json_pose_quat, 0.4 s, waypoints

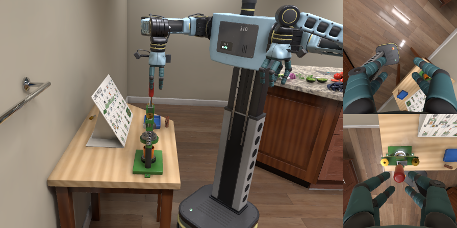R 507 -112 1142, 0 0 -100, -71 -71 0, 35, tips 18 -27 130, 19 24 131, -19 19 131, -19 -19 132. L 304 279 1217, -1 0 -100, 98 -18 -1, 54, tips 18 35 131, 19 -35 131, -19 -36 131, -19 35 131. Base. Camera 1246 633 1455, -69 -61 -39, -68 73 6
{"right": {"position": [0.507, -0.112, 1.142], "rotation": [0.002, 0.924, -0.381, 0.000], "gripper": 0.035, "thumb": [0.018, -0.027, 0.130], "index": [0.019, 0.024, 0.131], "middle": [-0.019, 0.019, 0.131], "ring": [-0.019, -0.019, 0.132]}, "left": {"position": [0.304, 0.279, 1.217], "rotation": [0.004, -0.769, -0.640, 0.003], "gripper": 0.054, "thumb": [0.018, 0.035, 0.131], "index": [0.019, -0.035, 0.131], "middle": [-0.019, -0.036, 0.131], "ring": [-0.019, 0.035, 0.131]}, "base": [0.000, 0.000, 0.000]}

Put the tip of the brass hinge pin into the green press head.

{"right": {"position": [0.506, -0.112, 1.143], "rotation": [0.002, 0.925, -0.379, -0.001], "gripper": 0.034, "thumb": [0.018, -0.025, 0.130], "index": [0.019, 0.025, 0.131], "middle": [-0.019, 0.024, 0.131], "ring": [-0.019, -0.025, 0.131]}, "left": {"position": [0.303, 0.279, 1.217], "rotation": [0.001, -0.769, -0.640, 0.000], "middle": [-0.019, -0.035, 0.131]}}
